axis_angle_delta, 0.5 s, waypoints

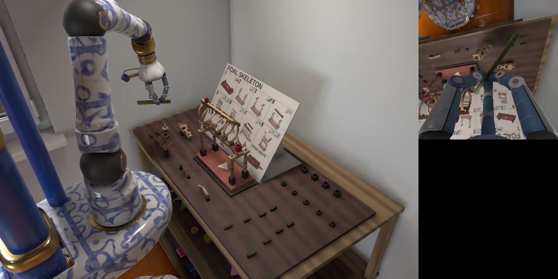R 383 274 272, 9 -2 -100, 74 67 5, 3, tips 0 -12 147, 7 5 146, -7 4 146. Base. Camera -118 -703 833, 48 66 -57, 78 -62 -6

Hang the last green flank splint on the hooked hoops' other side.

position: -0.1 -4.1 0.1; rotation: -0.10 -0.01 1.00 30.3; gripper: 0.0; thumb: 0.0 1.0 -0.4; index: -0.4 -0.7 -0.4; middle: 0.4 -0.6 -0.3
base: 0.0 0.0 0.0
